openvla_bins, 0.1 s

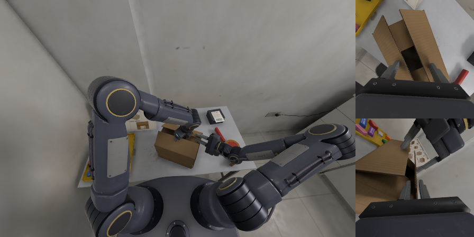R 118 113 714, -80 -33 51, 18 -93 -31, 22. L 21 99 701, -17 44 88, 75 -52 41, 82. Base. Camera 867, 0 -61 -79

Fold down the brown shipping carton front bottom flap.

140 131 126 128 128 128 50 128 130 131 128 128 129 149 128 128 128
